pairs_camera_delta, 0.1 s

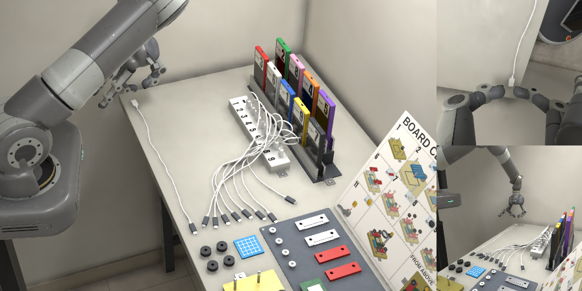R -222 -162 1934, -6 71 71, -86 32 -39, 14, tips 0 -20 158, 30 125 157, 0 18 160, -30 125 157. Base. Camera 1251, 1 -74 -67

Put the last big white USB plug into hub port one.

position x=-13 y=+8 z=+12 rotation rx=+2.1 ry=+0.9 rz=+7.7 grip=-1 thumb thumb_x=+0 thumb_y=+0 thumb_z=+0 index index_x=+0 index_y=+0 index_z=+0 middle middle_x=+0 middle_y=+0 middle_z=+0 ring ring_x=+0 ring_y=+0 ring_z=+0 | base forward=+0 left=+0 turn_left=+0.0
